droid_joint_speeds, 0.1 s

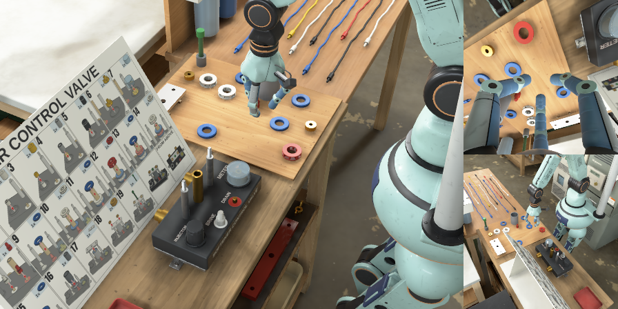R joints -4 17 125 1 33 -31, 381 30 128, 0 2 -100, 83 56 1, 35, tips 0 -26 146, 22 13 147, -22 13 146. Torso joints 309. Base. Camera -49 1047 1067, 31 -63 -71, -89 -45 1

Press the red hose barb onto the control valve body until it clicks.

[0.52, 0.33, -0.35, 0.11, 0.03, -0.27, 0.75, 0.000, 0.000, 0.000, 0.000, 0.000, 0.000, 0.000, 0.000, 0.000, 0.000, 0.000, 0.000, 0.00]
